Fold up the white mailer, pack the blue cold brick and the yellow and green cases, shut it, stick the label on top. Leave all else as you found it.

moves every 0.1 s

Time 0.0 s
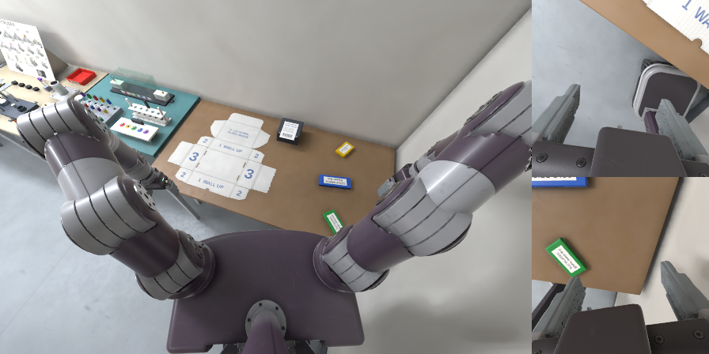C560 R611656326500600501600500504094e578544297 L395678335500600500600500503094e415559307

R500499499 L500499499
R486504508 L508499505
R466512522 L521499515
R452517532 L529499521
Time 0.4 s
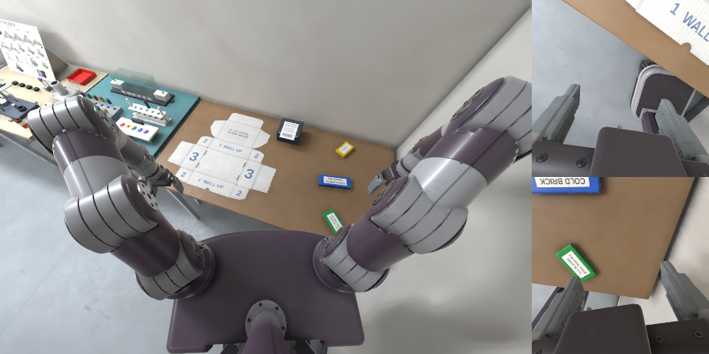C560 R602660333501600500600499504094e576545301 L401678339499600500600501503094e418559310

R448518536 L532499523
R448518535 L532498523
R448518534 L532498523
R447518534 L533498522
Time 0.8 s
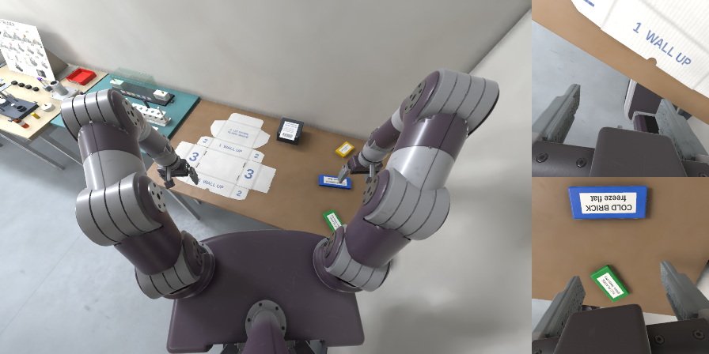C560 R579668347501600500600499504094e566550313 L415677349499600500600501503094e427560315

R447519535 L533498522
R448519536 L532498523
R448518535500500501500 L532498523500499499500
R461513526 L524499517
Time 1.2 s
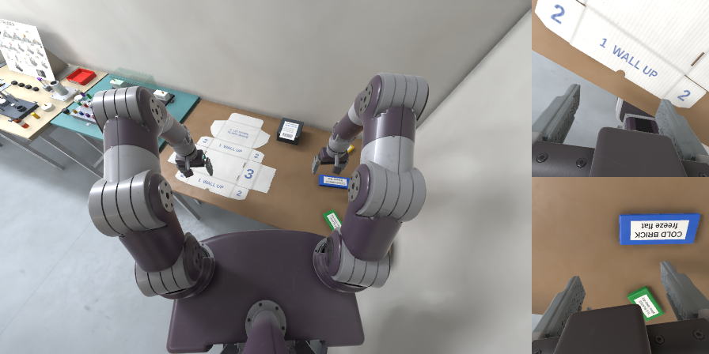C560 R557676362501600499600499504094e553558325 L429677358499600500600501504094e435561319

R481506511 L512499507
hold
hold
hold
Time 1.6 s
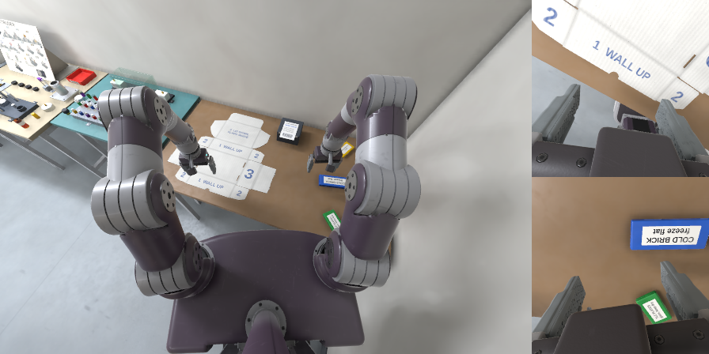C560 R555677364500600500600500503094e551560327 L430677359500600500600500504094e437562321

R500499500
hold
R500498500
hold
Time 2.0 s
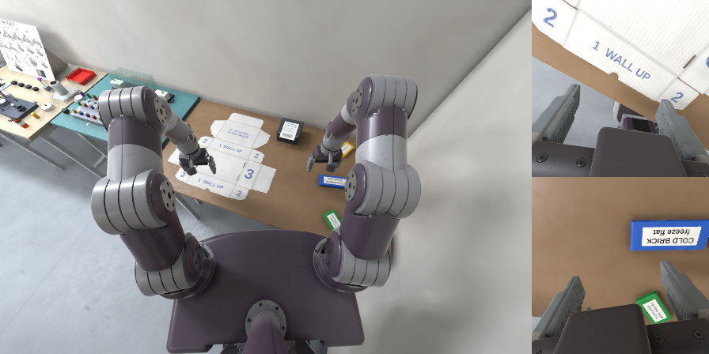C560 R555676364500600500600500504094e551560327 L430677359500600500600500504094e437562320

hold
hold
hold
B500503498
B501510494
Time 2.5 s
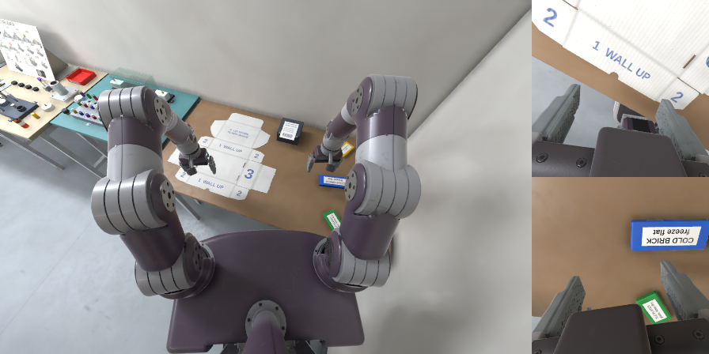C560 R555676364500600500600500504094e550560327 L430677359500600500600500504094e437562320

B503520489
B505529484
B507539478
B508547474
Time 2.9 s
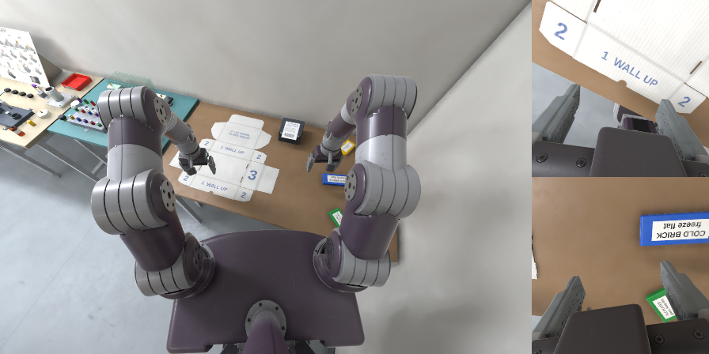C560 R554676364500600500600500504094e549560327 L429677360500600500600500504094e436562321

B509554469
B511559466
B512564464
B512567462
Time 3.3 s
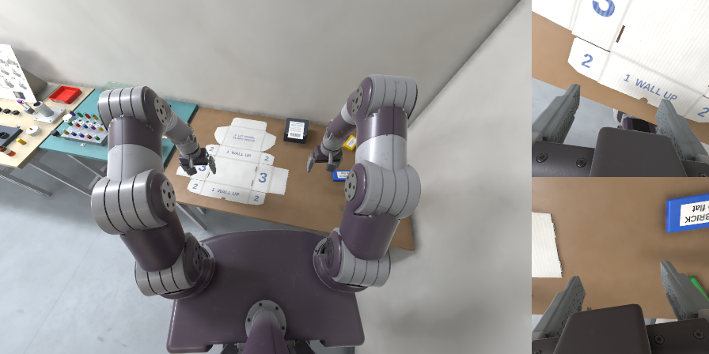C560 R555676364500600500600500504094e547560327 L430676360500600500600500504094e434562322

B512568462
B512568461
B512567462
B511563464
